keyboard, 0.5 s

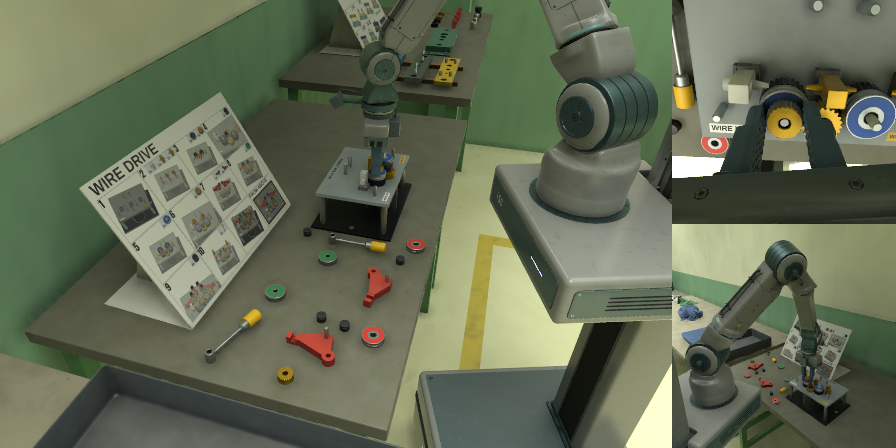R 82 546 975, 1 100 0, 16 0 99, 28. Base. Camera 677, -1 58 81, 100 1 0

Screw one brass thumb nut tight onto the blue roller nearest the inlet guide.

> e12 x28
